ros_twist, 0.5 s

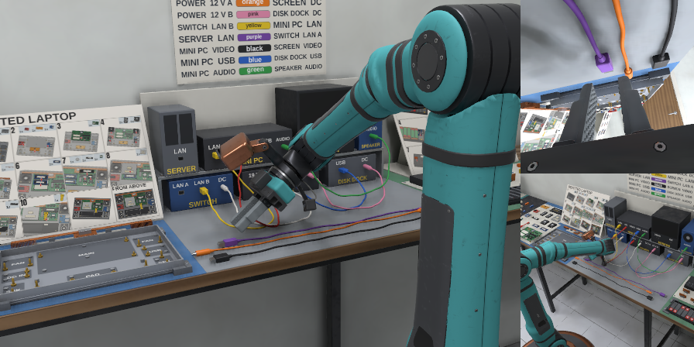R 554 86 45, 6 77 -63, -100 8 0, 23. Camera -426 499 415, 88 -42 -24, -44 -90 -4

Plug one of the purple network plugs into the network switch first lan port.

twist: {linear: {x: 0.005, y: 0.006, z: -0.019}, angular: {x: 0.11, y: -0.01, z: 0.04}}
gripper: {position: 0.023}
